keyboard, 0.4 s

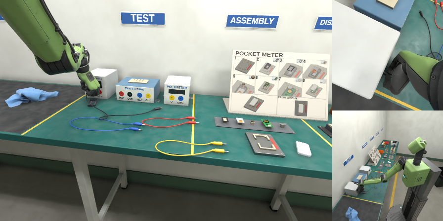R -391 333 860, -48 83 28, 83 53 -14, 0, tips 18 36 106, 19 56 108, 6 45 62, -10 43 56. Base. Camera 367, 1 44 90, 100 -3 0

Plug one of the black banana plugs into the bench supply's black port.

> d1 r2 w2 thumb -2 0 -1
